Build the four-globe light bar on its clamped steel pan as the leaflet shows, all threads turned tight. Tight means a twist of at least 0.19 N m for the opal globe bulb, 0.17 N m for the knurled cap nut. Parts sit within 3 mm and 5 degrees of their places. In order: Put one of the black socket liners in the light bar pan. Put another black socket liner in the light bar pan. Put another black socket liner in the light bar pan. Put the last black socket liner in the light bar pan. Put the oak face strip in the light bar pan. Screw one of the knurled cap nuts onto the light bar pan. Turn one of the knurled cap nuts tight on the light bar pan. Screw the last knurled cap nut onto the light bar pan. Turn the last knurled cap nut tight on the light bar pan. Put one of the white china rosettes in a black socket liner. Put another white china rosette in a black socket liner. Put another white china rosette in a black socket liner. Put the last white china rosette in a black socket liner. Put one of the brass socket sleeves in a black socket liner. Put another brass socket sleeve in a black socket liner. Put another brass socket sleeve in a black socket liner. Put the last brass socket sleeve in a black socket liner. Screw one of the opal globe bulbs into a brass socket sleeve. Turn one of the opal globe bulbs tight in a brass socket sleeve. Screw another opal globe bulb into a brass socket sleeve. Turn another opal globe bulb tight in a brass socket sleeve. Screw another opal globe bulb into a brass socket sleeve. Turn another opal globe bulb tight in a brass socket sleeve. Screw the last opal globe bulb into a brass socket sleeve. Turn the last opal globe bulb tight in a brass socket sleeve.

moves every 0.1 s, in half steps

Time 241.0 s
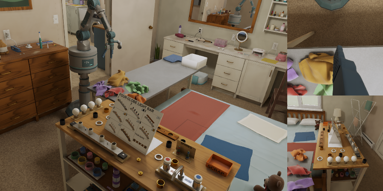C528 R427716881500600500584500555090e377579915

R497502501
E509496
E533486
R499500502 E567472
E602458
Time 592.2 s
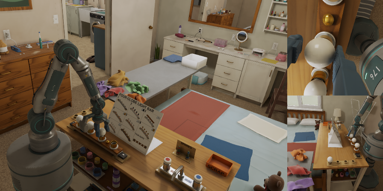C528 R446744564499600501430500428065e411594543

hold
hold
R499502499500500500495
R497502500500504500500
R494502503501526501500
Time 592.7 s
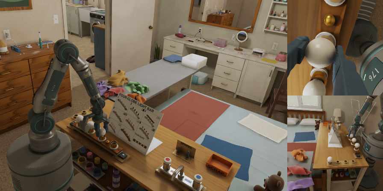C528 R447744564500600500432500426054e411594543

R491502508501552501500
R489502517500582500500
R490502523500602500500
R493502526502612501500
R498502527504614501500
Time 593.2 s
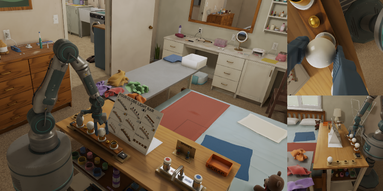C528 R445744568500600499401500488053e410595545

R503502527504616500500
R508502525502616500500
R513502523502616499500
R518502520502614499500
R523502515503614500500
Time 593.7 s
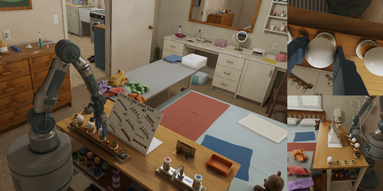C528 R446744574500600499430501572053e411596548

R524502512503614500500
R527502505504614497500
R527502499503614497500
R527502494502614498500
R525502489502614498500
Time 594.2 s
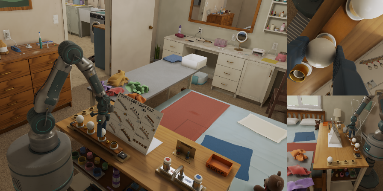C528 R453744576499600499533501594054e415598549

R522502484501614497500
R518502480501614497500
R514502477500616497500
R510502473500614497500
R504502471499614497500
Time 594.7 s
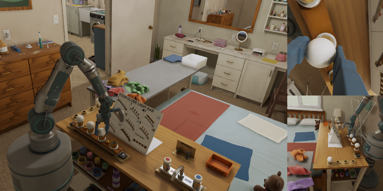C528 R458744571499600500597501523054e417598546

R500502473500612498500
R497502476500596498500
R493502481498576500500
R495502491498546501500
hold
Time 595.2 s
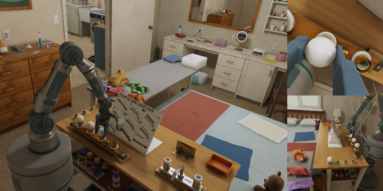C528 R457744566500600501588501453054e417597544

hold
hold
R500504500499504498512
hold
R499504498
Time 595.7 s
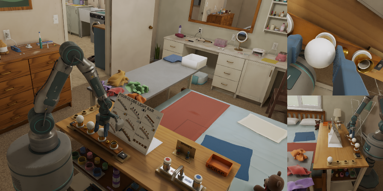C528 R457745566500600500587500451066e417597544

R497500499500500500500
R499488498
R503464496
R503442496
R501428497
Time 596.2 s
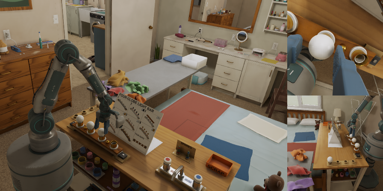C528 R458736566500600500587500451066e412594541

R497432506500494500509
R489448522500484500500
R480468547498466501500
R469482571498448501500
R462488591500434500500
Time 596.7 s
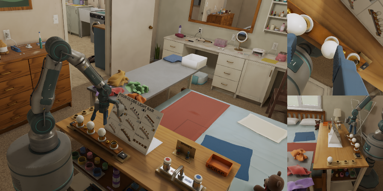C528 R455726574500600499596500471075e402591539

R457494601500426500500
R455498605502420502500
R454502606502420502500
R454504608502420500500
R454508610502420500500
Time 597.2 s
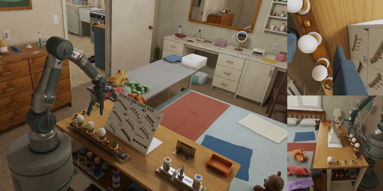C528 R443725603501600499590500544075e400593550

R457510612502422501500
R461512614502424501500
R463512616502424501500
R467514617501426501500
R469516618501428502500
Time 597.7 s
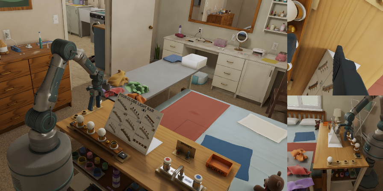C528 R435727630501600499549501587075e400600568

R469516621503428501500
R470516622503428501500
R470516622502428501500
R472518621502430502500
R471518620504430502500
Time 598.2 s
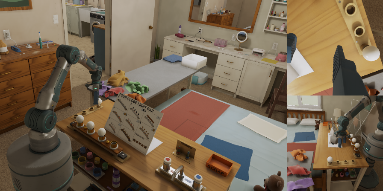C528 R427731664500600499483501598075e399614587

R470518619504430500500
R471518621502428500500
R473518616502432501500
R476518608502438501500
R479518586503450500500
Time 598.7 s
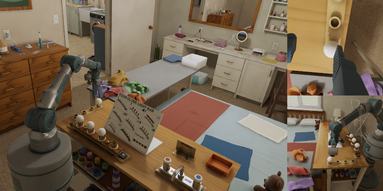C528 R420735693500600499431501572075e397635606

R486520562503464500500
R492518535503478500500
hold
hold
hold
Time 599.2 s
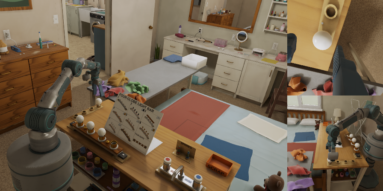C528 R418738699500600500422500562075e396645611

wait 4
R502498496
hold
hold
hold
R501518494
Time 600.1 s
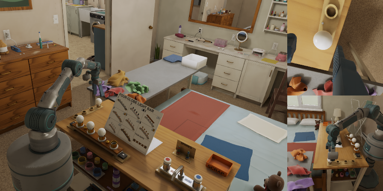C528 R419738699500600500422500563075e397645611

R503534495
R503546495
R503544495
R502544493
R503542495
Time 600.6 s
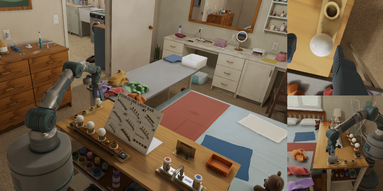C528 R419748699500600500422500563075e397648613

R502540496
R502534499
R500524497
R502518496
R503512495
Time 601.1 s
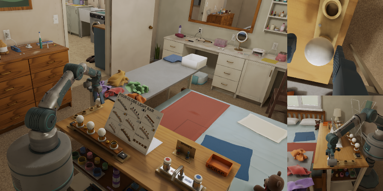C528 R420755698500600500422500563075e398652614

R503506495
R503502495
hold
hold
R500500497500500500476
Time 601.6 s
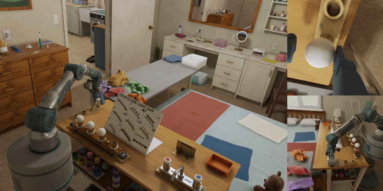C528 R420756698500600500422500563075e398652614

hold
hold
hold
hold
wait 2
R499500498500500500495
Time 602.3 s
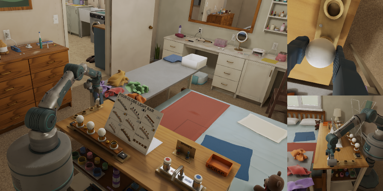C528 R420756698500600500422500563054e398653614

hold
hold
R500500497
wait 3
R500476497
R501452494
